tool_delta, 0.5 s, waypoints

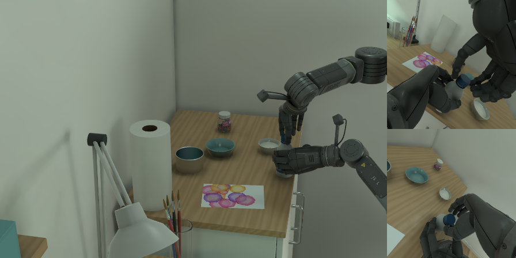R 265 844 1689, 0 100 0, -3 0 100, 37, tips 14 20 124, 21 72 125, 4 72 125, -12 72 122, -28 74 109. L 262 896 1683, -43 37 82, 89 3 45, 42, tips 16 -13 124, 20 -69 125, 4 -71 125, -12 -69 121, -28 -65 109. Camera 972, -1 44 90, 100 1 0

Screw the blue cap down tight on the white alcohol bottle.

R501499499500500472501t500499500i500501500m500500500r500502500l500502500 L499500500500500500485t500465491i499520494m500512496r500506498l500500500
